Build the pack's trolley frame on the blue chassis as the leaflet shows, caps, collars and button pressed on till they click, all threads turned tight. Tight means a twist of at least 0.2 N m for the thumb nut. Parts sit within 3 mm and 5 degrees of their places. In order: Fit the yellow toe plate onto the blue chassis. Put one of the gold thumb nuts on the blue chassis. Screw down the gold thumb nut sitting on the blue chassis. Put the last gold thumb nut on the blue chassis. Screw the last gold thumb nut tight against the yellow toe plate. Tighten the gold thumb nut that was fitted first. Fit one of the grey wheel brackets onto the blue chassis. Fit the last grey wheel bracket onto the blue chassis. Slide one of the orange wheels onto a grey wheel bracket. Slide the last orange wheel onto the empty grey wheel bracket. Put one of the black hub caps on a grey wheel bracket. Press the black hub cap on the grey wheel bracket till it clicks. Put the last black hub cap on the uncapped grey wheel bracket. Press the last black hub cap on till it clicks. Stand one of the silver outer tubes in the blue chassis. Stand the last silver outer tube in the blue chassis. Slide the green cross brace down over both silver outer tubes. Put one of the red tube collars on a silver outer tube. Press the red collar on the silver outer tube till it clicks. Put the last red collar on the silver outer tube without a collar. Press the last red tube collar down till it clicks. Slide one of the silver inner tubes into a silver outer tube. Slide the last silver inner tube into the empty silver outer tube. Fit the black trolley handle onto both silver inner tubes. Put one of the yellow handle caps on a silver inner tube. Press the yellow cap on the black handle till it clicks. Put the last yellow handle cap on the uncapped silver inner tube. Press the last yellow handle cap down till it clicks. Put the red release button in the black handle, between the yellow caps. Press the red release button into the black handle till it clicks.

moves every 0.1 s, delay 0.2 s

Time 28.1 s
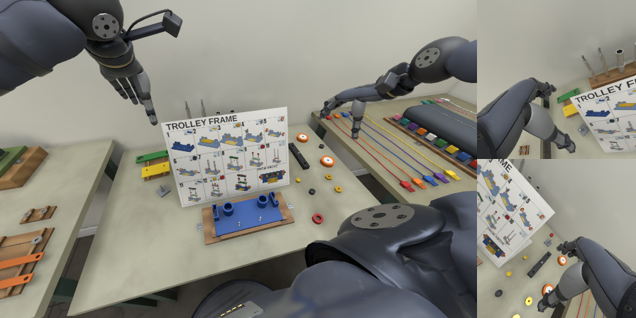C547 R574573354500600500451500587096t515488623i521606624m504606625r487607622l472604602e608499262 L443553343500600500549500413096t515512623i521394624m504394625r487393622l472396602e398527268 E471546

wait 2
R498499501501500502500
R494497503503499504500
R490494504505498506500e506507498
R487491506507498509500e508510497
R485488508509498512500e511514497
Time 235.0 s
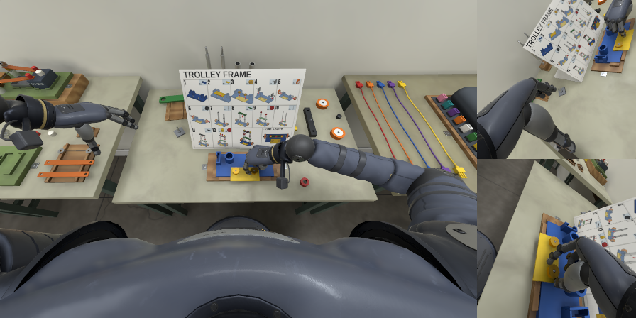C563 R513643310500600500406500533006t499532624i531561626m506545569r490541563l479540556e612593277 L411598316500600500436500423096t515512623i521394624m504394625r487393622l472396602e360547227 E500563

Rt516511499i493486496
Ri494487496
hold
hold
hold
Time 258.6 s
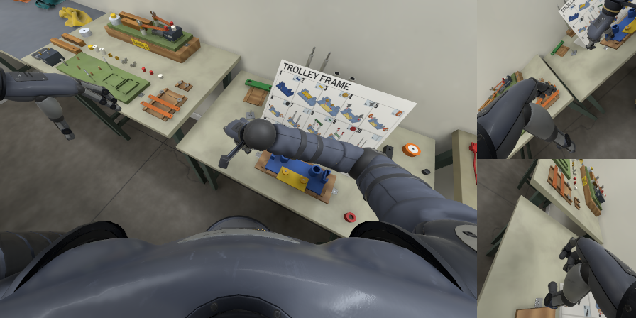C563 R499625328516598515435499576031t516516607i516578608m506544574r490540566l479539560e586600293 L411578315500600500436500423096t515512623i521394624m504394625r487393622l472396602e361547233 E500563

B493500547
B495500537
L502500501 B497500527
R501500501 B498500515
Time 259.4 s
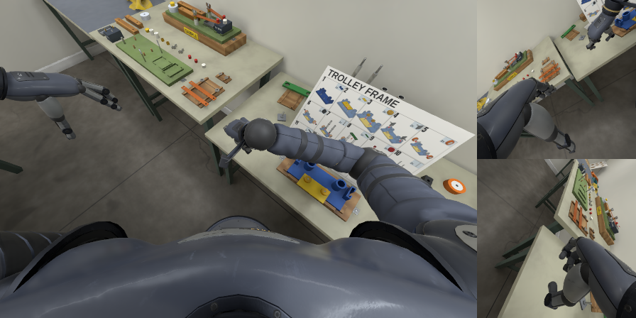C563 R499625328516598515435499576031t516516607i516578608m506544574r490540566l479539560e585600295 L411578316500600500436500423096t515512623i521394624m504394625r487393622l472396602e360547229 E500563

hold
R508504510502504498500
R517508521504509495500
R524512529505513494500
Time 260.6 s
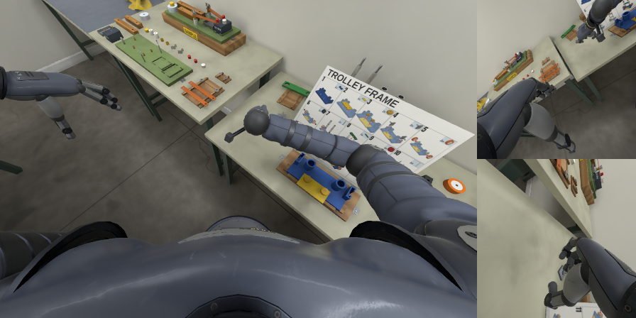C563 R523636357545588514473498596031t516516607i516578608m506544574r490540566l479539560e584599297 L411578316500600500436500423096t515512623i521394624m504394625r487393622l472396602e360547229 E500563

R527514535502515491500
R527514535502514491500
R526513534501514491500
R522511529500512492500
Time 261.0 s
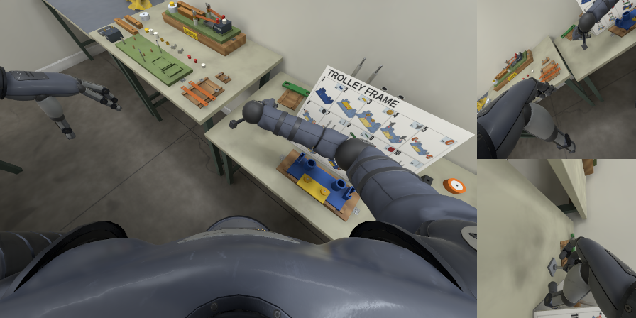C563 R534641370558581505493498600031t516516607i516578608m506544574r490540566l479539560e577597301 L411578316500600500436500423096t515512623i521394624m504394625r487393622l472396602e360547229 E500563

R516508522500508494500
R508505511501504497500
R502501503
hold
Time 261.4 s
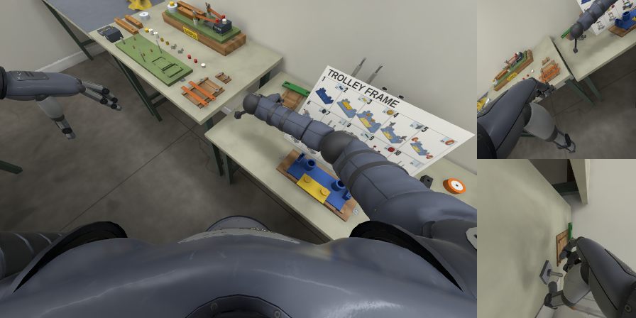C563 R544646382567574494511498599031t516516607i516578608m506544574r490540566l479539560e566595305 L411578316500600500436500423096t515512623i521394624m504394625r487393622l472396602e360547229 E500563

hold
R505509500
R510518499
R511521499e503503497
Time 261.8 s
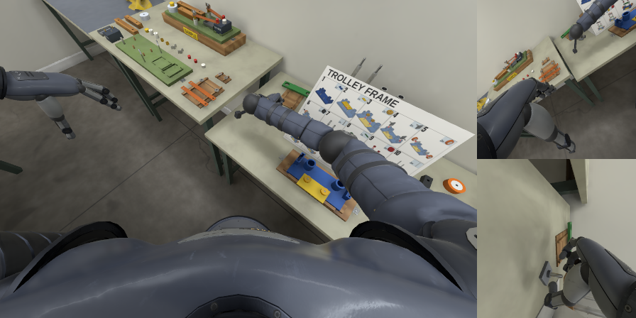C563 R544646383568573494512497599031t516516607i516578608m506544574r490540566l479539560e565595306 L411578316500600500436500423096t515512623i521394624m504394625r487393622l472396602e360547229 E500563

R510518499
R506511500
R503506499499500500500
Rt503503500i501495500
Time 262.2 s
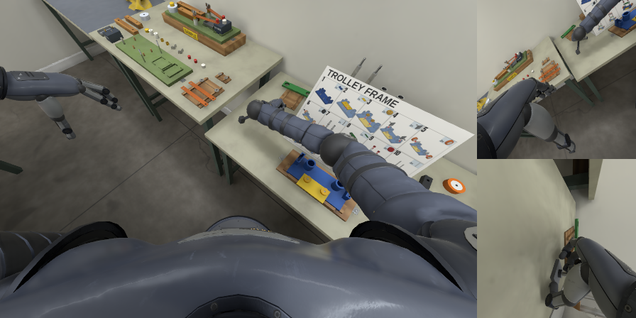C563 R548653383568573495512497599030t514516607i516578608m506544574r490540566l479539560e566597304 L411578316500600500436500423096t515512623i521394624m504394625r487393622l472396602e360547229 E500563

Rt503505500
hold
R502505499t503505500i500495500
hold
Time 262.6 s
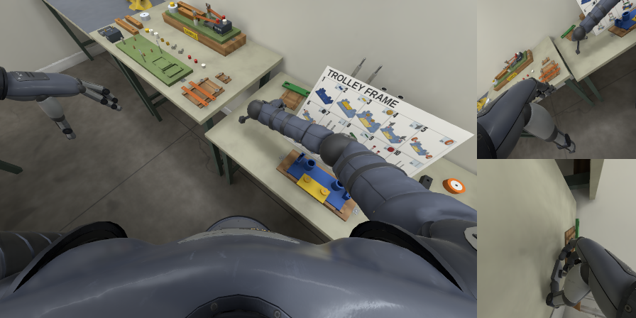C563 R549654383568573494512497599026t514519607i516575607m506544574r490540566l479539560e566597305 L411578316500600500436500423096t515512623i521394624m504394625r487393622l472396602e360547229 E500563

Ri501495500
Rt502500500i500498500l500500499
Rt503503499i501495498m500500498r500500498l500500498
Rt502507498i501492497m500500497r500500497l501500497
Rt502508499i501491498m500500497
R501501499t502509498i501491498m500500497r500500497l501501497
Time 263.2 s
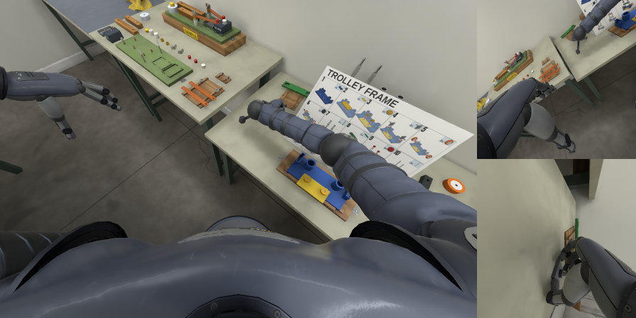C563 R549654383568573495511497599023t514521606i517573607m506544574r490540566l479539559e567597305 L411578316500600500436500423096t515512623i521394624m504394625r487393622l472396602e360547229 E500563

R501495499m500500497r500500497
R501489499t503509498m500500497l500500498
R500485500t502506499i501494499m500500497r500500497l500500498
R499488499t501504499i501496500m500500497l500500498
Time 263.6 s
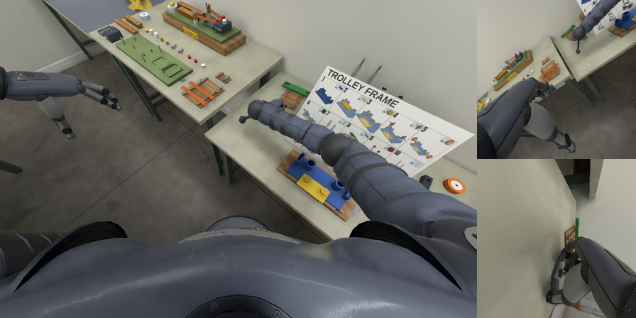C563 R549653383568573494512498599022t515521606i517572607m506544570r490540562l479540556e567596304 L411578316500600500436500423096t515512623i521394624m504394625r487393622l472396602e360547229 E500563

Rt500504499m500500497r500500497l500501498
Rm500500497r500501498l500501498
R501500501m500501498
hold
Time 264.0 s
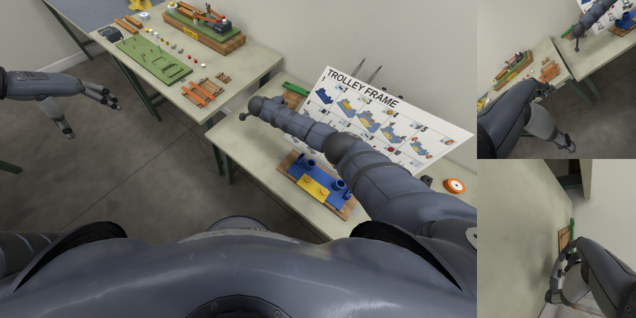C563 R549649382568573494511498599022t516521607i517572608m506544566r491540559l479540553e569595305 L411578316500600500436500423096t515512623i521394624m504394625r487393622l472396602e360547229 E500563

R498495496500500504500m500501499r499501499l500501499
R495487489500499510500
R494481484499499515500
R494478481499499517500t499504498i500495498r500501499
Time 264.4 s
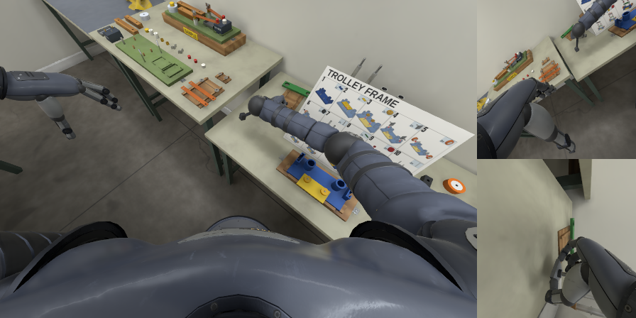C563 R549648382566575494512498599023t516521607i517572608m506545564r490541557l478541552e570595304 L411578316500600500436500423096t515512623i521394624m504394625r487393622l472396602e360547229 E500563

R494477481499499518500t499506498i500494498
R493477482499499518500i501493498
R493478482499499518500t500507498m500500499e523499490
R493478482499499518500t501508497i502492497
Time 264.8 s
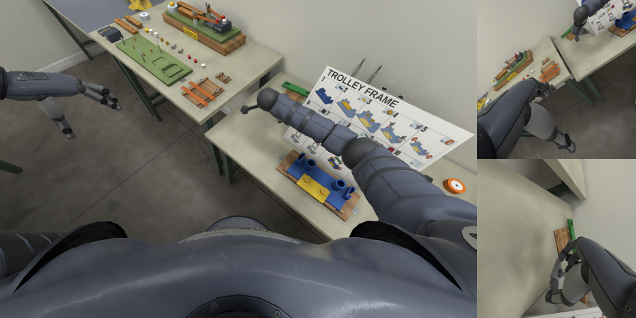C563 R545640374546588494510501600022t515521607i517572607m506545563r490542556l478542551e582596300 L411578316500600500436500423096t515512623i521394624m504394625r487393622l472396602e360547229 E500563

R493478482498500518500t501509497i501491497
R493479482498500518500
R493479482498500517500
R494479482498500517500t500508498i501492498
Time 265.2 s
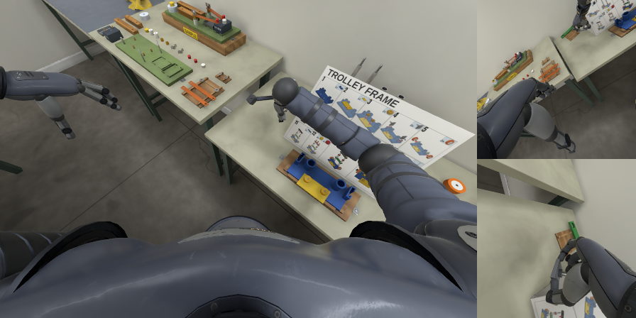C563 R541630366521598494507505600022t515521606i517572607m506545563r490542556l478542551e591596295 L411578316500600500436500423096t515512623i521394624m504394625r487393622l472396602e360547229 E500563

R493479482498500518500t500507498i501493498r500501499
R493479482498500518500t500506498i501494498
R494479481498501518500t501504499i501496499
R493479481498501518500
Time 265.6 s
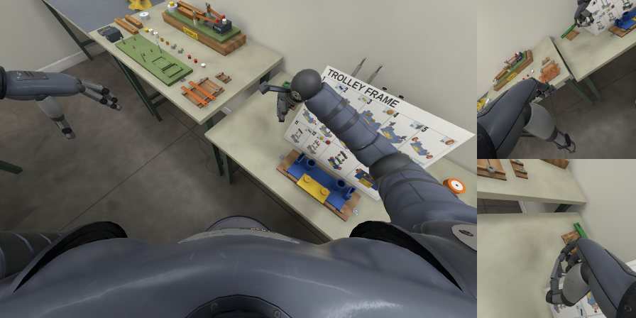C563 R537621358495599491505509599022t515521607i517572607m506545563r490543556l478542551e597597289 L411578316500600500436500423096t515512623i521394624m504394625r487393622l472396602e360547229 E500563

R493481483498501517500m500500501r500500501e511502487
R494483485498501515500t500504498i500496499
R496488489498501511500
R498494495499500505500
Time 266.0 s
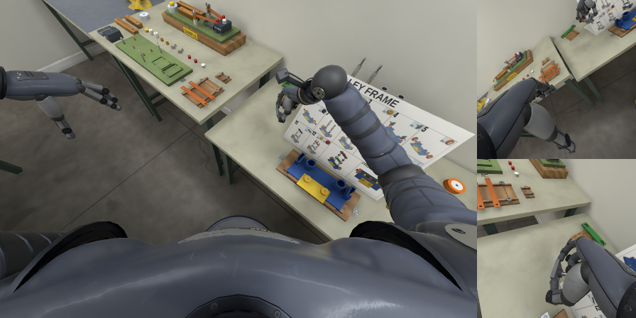C563 R533612350469594489504513599022t515521607i517572607m506545563r490543556l478542551e602599283 L411578316500600500436500423096t515512623i521394624m504394625r487393622l472396602e360547229 E500563

hold
hold
hold
B500500497
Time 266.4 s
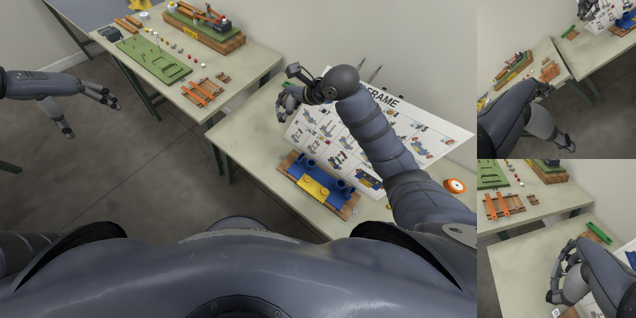C563 R531608347459591488503515599022t515521606i517572608m506545563r490543557l478542551e604599281 L411578316500600500436500423096t515512623i521394624m504394625r487393622l472396602e360547229 E500563

B500500489
B500500477
R501501500 B500500465
R502501500 L502500501 B500500454
B500500444
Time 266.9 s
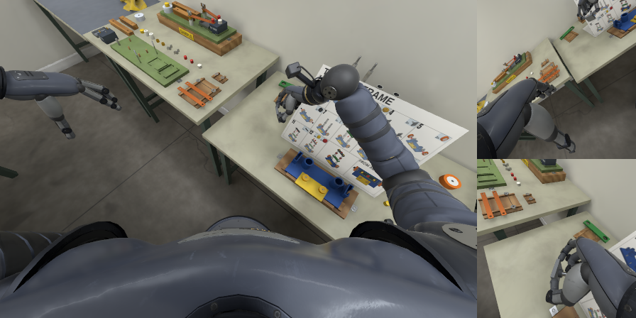C563 R531608347460591488503515599022t515521606i517572608m506545563r490543557l478542551e605599280 L411578316500600500436500423096t515512623i521394624m504394625r487393622l472396602e360547231 E500563

B500500437
R501499499 B500500431
B500500426
L501499500 B500500423
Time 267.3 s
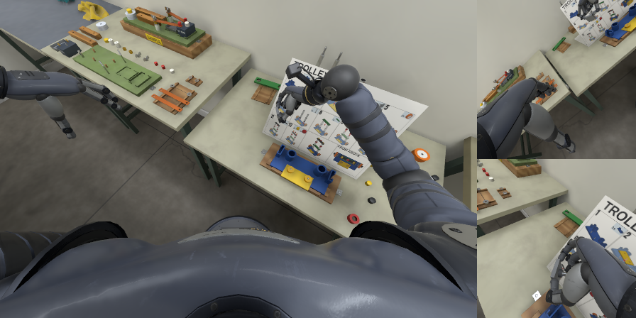C563 R532608347460591488503515599022t515521606i517572608m506545563r490543557l478542551e606599278 L411578316500600500436500423096t515512623i521394624m504394625r487393622l472396602e360547233 E500563

R501500500 B500500423
B500500424
L500500500 B500500427
B500500432
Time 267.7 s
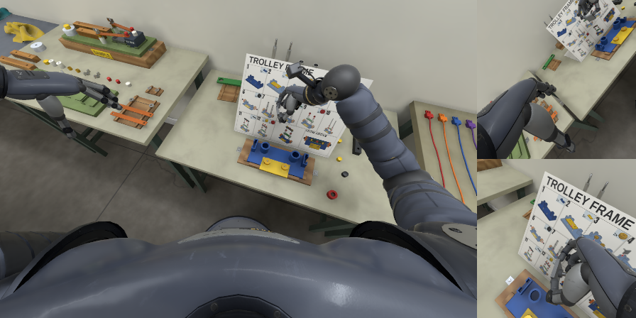C563 R532608347459591488503515599022t515521606i517572608m506545563r490543557l478542551e604599280 L411578316500600500436500423096t515512623i521394624m504394625r487393622l472396602e360547230 E500563

B500500438
R499500500 L499500499 B500500447
B500500457
B500500468
